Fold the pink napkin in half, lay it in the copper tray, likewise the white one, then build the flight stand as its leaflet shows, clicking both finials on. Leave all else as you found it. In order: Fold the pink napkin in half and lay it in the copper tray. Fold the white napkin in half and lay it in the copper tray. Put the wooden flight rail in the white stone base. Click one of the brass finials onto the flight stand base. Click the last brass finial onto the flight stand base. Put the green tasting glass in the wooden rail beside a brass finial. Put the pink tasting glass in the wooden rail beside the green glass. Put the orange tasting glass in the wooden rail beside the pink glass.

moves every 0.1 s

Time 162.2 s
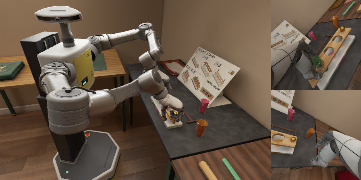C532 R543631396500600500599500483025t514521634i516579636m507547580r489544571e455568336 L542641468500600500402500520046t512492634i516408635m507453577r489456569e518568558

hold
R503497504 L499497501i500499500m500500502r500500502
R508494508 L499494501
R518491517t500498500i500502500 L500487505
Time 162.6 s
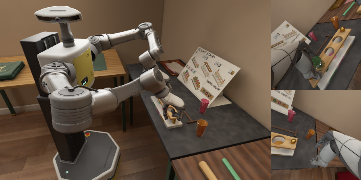C532 R545630398500600500599500483026t514521634i516579636m507547580r489544571e457568337 L542640468500600500402500520045t512491634i516407635m507453580r489457571e518568559

R530490527e534498524 L501480512500499500500
R539491535t499497500i500504500e543499533 L503476524
R543493539500501499500t499496500i500504500e545502538 L505477539
R545495540500501499500t500498500i500503500e545504543 L506480551
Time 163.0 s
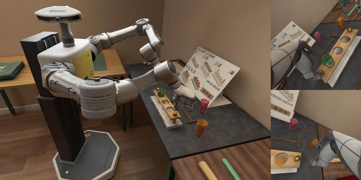C532 R559627410499600500598501483030t513518634i516583636m507547580r489544571e472567349 L543632477500600500402500519045t512491634i516407635m507453580r489457571e513563568

R546498541t499495500i500505500e543506546 L507485557
R546500541t500498500i500502500e540509548 L508490560500499500500
R546501540500501499500t499495500i500505500e538510552 L508494561
R545503539t500498500i500501500e534512554 L507498559
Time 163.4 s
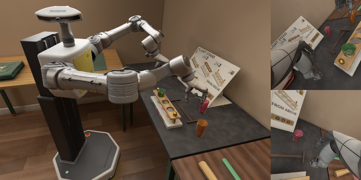C532 R578627427498600500598502482036t513515634i516587636m507547580r489544571e488569369 L547627501501600500402501518045t512491634i516407635m507453580r489457571e500561590

R545504539500501498500t499495500i500505500e531513558 L507502556500499501500
R545507538t499496500i500504500e528517562 L506505546
R544510536e525519567 L504507533
R537512531e518520562 L502506519
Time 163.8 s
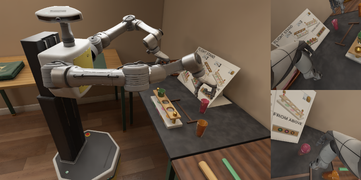C532 R597630443498600500598502481043t512510634i516592636m507547580r489544571e499574394 L549629521500600499402500518045t512491634i516407635m507453580r489457571e487562603

R528511523e513519554 L500503507
R517507513
R507503505
hold
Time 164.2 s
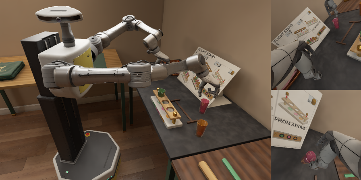C532 R606634450499600500598501481044t512509634i516592636m507547580r489544571e502579409 L550631523500600500402500518045t512491634i516407635m507453580r489457571e486562604

L499499499
hold
hold
hold
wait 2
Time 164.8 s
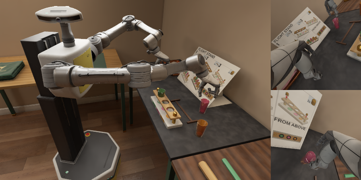C532 R606634450500600500598500481044t512509634i516592636m507547580r489544571e502579408 L550631523500600500402500518045t512491634i516407635m507453580r489457571e486562604

R498499497 L498498498
R497499497
L499499498
L499499498
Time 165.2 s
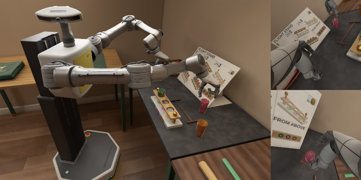C532 R606634449500600500598500481044t512509634i516592636m507547580r489544571e502579408 L550630523500600500402500518045t512491634i516407635m507453580r489457571e486562604

hold
hold
R498502499
R498507499
R497515498
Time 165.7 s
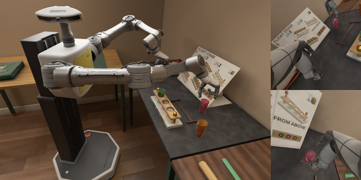C532 R606635450500600500598500481044t512509634i516592636m507547580r489544571e502580408 L550630522500600500402500518045t512491634i516407635m507453580r489457571e486562604

R497521498
R497523498t500503500i500496500
R498520499t500504500
R498514499i500496500
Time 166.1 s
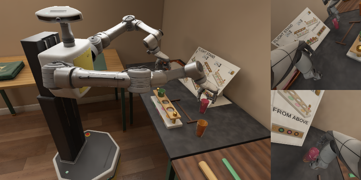C532 R605644449500600500598500481041t512511634i516590636m507547580r489544571e502586407 L550630522500600500402500518045t512491634i516407635m507453580r489457571e486562604

R498507499t500503500i500495500
R498502499t500502500i500495500
Rt500502500i500495500
Rt500502500i500495500
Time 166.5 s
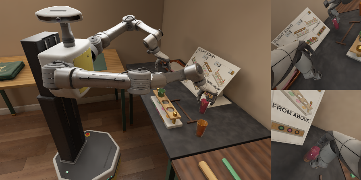C532 R605647449500600500598500481035t513514634i516584636m507547580r489544571e502587407 L550630522500600500402500518045t512491634i516407635m507453580r489457571e486562604

Ri500495500
R498499500t500502500i500494500
Rt500503500i500494500
Rt501504500i500494500
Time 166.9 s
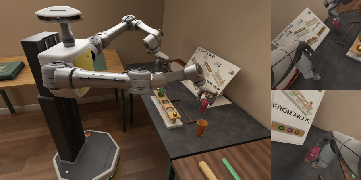C532 R605647449500600500598500481030t513516634i516578636m507547580r489544571e502587407 L550630522500600500402500518045t512491634i516407635m507453580r489457571e486562604

Rt501504500i500494500
Rt500499500i500494500
Rt500504500i500495499
R498497499t501511498i501491497m500500497r500500497
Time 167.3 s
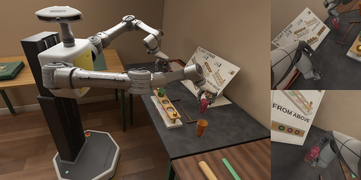C532 R605647449500600500598500481028t513516634i516574636m507547580r489544571e502587407 L550630522500600500402500518045t512491634i516407635m507453580r489457571e486562604

R498495499t501518497i502487496
R498489499t501516497m500500496r500500497
R498483499t501516498i502485497m500500497r500500497e501490505 Le502502499
R498481499t501515498m500500497r500500497
